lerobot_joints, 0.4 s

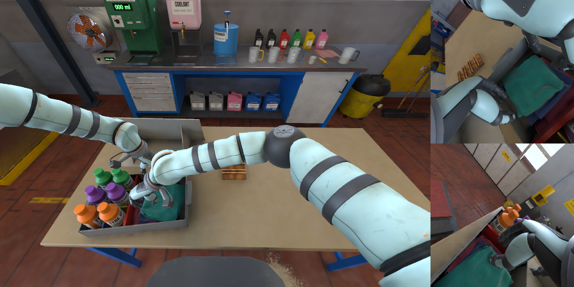R joints 84 4 -91 79 95 -38 6, 313 227 980, 0 4 -100, -10 99 4, 28, tips 12 19 104, 18 60 105, 3 60 105. L joints 101 56 -133 98 -56 32 112, 433 247 972, -3 34 -94, -9 94 34, 28, tips 13 -19 105, 17 -60 105, 3 -60 105. Torso joints 370. Base. Head 0 45. Camera 87 3 1502, 69 0 -72, 0 -100 0
{"right_j1.pos": 84.5, "right_j2.pos": 3.7, "right_j3.pos": -91.0, "right_j4.pos": 79.2, "right_j5.pos": 94.8, "right_j6.pos": -38.2, "right_j7.pos": 5.6, "right_grip.pos": 35, "right_thumb_x.pos": 12.4, "right_thumb_y.pos": 18.7, "right_thumb_z.pos": 104.4, "right_index_x.pos": 17.8, "right_index_y.pos": 59.9, "right_index_z.pos": 105.4, "right_middle_x.pos": 3.1, "right_middle_y.pos": 59.7, "right_middle_z.pos": 105.2, "left_j1.pos": 101.4, "left_j2.pos": 56.5, "left_j3.pos": -133.0, "left_j4.pos": 98.3, "left_j5.pos": -56.1, "left_j6.pos": 32.5, "left_j7.pos": 112.3, "left_grip.pos": 35, "left_thumb_x.pos": 12.5, "left_thumb_y.pos": -19.1, "left_thumb_z.pos": 104.6, "left_index_x.pos": 17.4, "left_index_y.pos": -59.9, "left_index_z.pos": 105.3, "left_middle_x.pos": 2.9, "left_middle_y.pos": -59.6, "left_middle_z.pos": 105.4, "t1.pos": 370.2, "forward.pos": 0.0, "left.pos": 0.0, "turn_left.pos": 0.0, "pan.pos": 0.1, "tilt.pos": 45.0}

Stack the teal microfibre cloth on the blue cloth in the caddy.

{"right_j1.pos": 89.8, "right_j2.pos": 13.9, "right_j3.pos": -91.9, "right_j4.pos": 92.4, "right_j5.pos": 94.2, "right_j6.pos": -39.3, "right_j7.pos": 13.6, "right_grip.pos": 43, "right_thumb_x.pos": 12.3, "right_thumb_y.pos": 15.8, "right_thumb_z.pos": 104.4, "right_index_x.pos": 17.8, "right_index_y.pos": 63.0, "right_index_z.pos": 105.4, "right_middle_x.pos": 3.1, "right_middle_y.pos": 63.1, "right_middle_z.pos": 105.2, "left_j1.pos": 101.5, "left_j2.pos": 59.4, "left_j3.pos": -128.5, "left_j4.pos": 99.8, "left_j5.pos": -53.2, "left_j6.pos": 33.9, "left_j7.pos": 109.8, "left_grip.pos": 37, "left_thumb_x.pos": 12.5, "left_thumb_y.pos": -17.9, "left_thumb_z.pos": 104.6, "left_index_x.pos": 17.4, "left_index_y.pos": -60.9, "left_index_z.pos": 105.3, "left_middle_x.pos": 3.9, "left_middle_y.pos": -60.8, "left_middle_z.pos": 105.4, "t1.pos": 368.9, "forward.pos": 0.0, "left.pos": 0.0, "turn_left.pos": 0.0, "pan.pos": 0.1, "tilt.pos": 45.0}
